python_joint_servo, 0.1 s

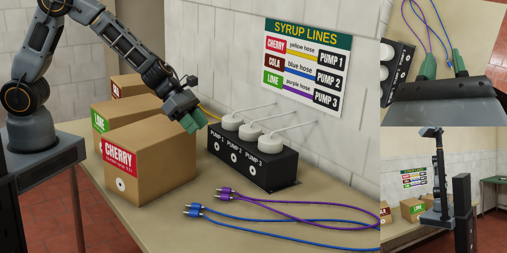R joints 63 20 116 -88 22 -71, 234 -499 287, -4 -74 -67, -100 6 -1, 36. Torso joints 579. Base. Camera -722 -1056 751, 79 48 -39, 52 -85 0
arm.servo_j([1.105, 0.341, 2.017, -1.535, 0.376, -1.236])
arm.gripper.move(0.036)
torso.move(0.579)
base.move(0.000, 0.000, 0.000)

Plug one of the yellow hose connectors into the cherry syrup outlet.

arm.servo_j([1.103, 0.340, 2.019, -1.537, 0.377, -1.232])
base.move(-0.026, -0.001, 0.100)
